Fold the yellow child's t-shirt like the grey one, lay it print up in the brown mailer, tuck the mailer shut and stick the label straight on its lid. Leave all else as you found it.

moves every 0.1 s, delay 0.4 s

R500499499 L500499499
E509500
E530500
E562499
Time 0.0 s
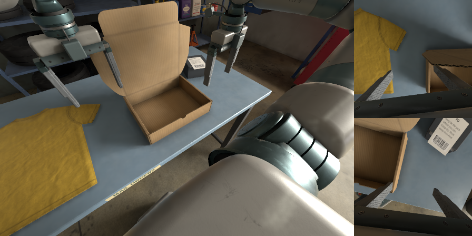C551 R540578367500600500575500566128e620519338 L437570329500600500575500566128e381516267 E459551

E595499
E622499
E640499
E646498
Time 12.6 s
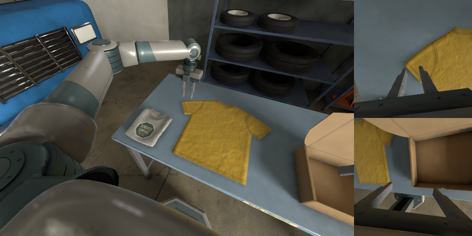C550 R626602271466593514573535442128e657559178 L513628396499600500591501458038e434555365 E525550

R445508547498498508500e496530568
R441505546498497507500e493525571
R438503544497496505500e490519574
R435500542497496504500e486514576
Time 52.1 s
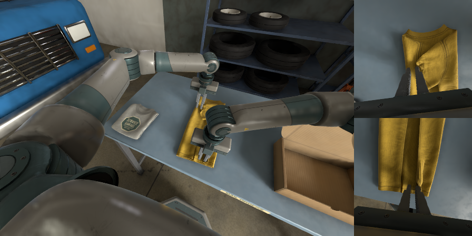C551 R526638307496600501594504466014e611554299 L530636384496600501594504466014e450561365 E525550

R498463505499513498504e497471502 L496463504499513499503
R505463509499518498500 L501465506499518498500
R511465514498520498503 L505467508498520497503
R517469519498520497500 L508471512498520497500
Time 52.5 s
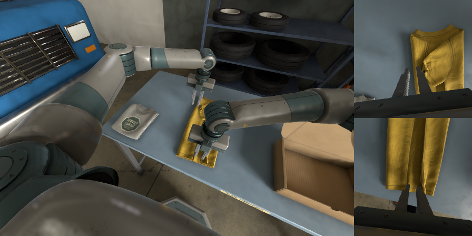C551 R522633308494600502594507465021e610553300 L525632386494600502594506465022e446558365 E525550

R521474523498519497500 L509475515498519498500
R524480524499518497500 L510483516499518498500
R524486522499515498500 L509489516499515498500
R518492515499510499500 L507494511500510499500
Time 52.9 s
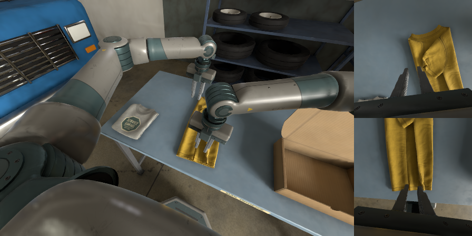C551 R524622312497600502585504447028e609543300 L525621388497600502585503447028e445552366 E525550

R510496507500505499503 L504497505500505499503
hold
hold
hold
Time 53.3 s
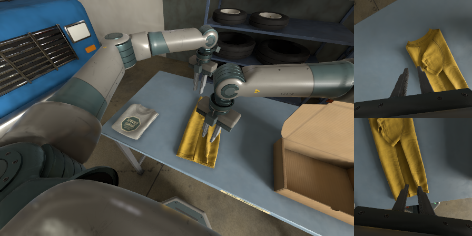C551 R532615320500600500573500432028e612538298 L528615394500600500573500432028e447550366 E525550

hold
L500499499
hold
R500499499
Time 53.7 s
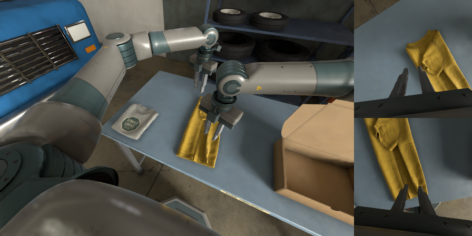C551 R533615321500600500571500430031e613537297 L529615395500600500571500430031e448550366 E525550

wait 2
R507499503500504501500 L500499501500504500500
R514499507499507501500 L500499503500507499500
R520500511499510502500 L500499505500510499500
R523500513499511502500 L500499506500512499500
R524500516499512502500 L500499507500513499500
R524499517499513501500 L501500507500514498500
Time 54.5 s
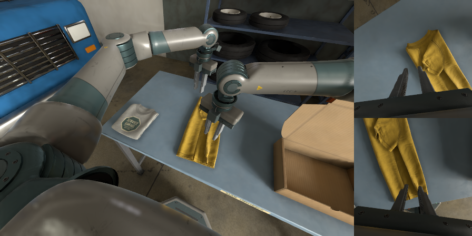C551 R534615322500600500570500428031e614537297 L528615395500600500569500428031e448550366 E525550

R524500520498514501500e512501491 L501500507500515498500
R525500522498515501500 L500501507500516498500
R525500524499516502500e506502495 L500501507500516498500e504500500
R524500525499516502500e507506495 L501501507500517498500
